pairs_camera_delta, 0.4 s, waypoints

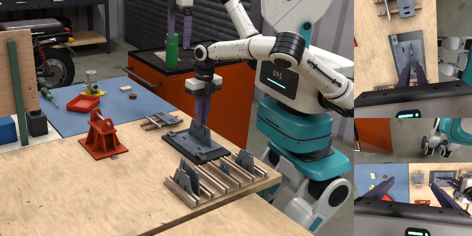R 6 -308 1592, -4 90 43, 43 40 -81, 128. L 87 13 1457, -4 90 43, 83 -21 52, 18. Camera 1583, 4 -90 -43

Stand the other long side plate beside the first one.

R: position x=+0 y=+0 z=+0 rotation rx=+0.0 ry=+0.6 rz=+0.3 | L: position x=-11 y=+5 z=-72 rotation rx=+0.0 ry=-0.4 rz=-0.2
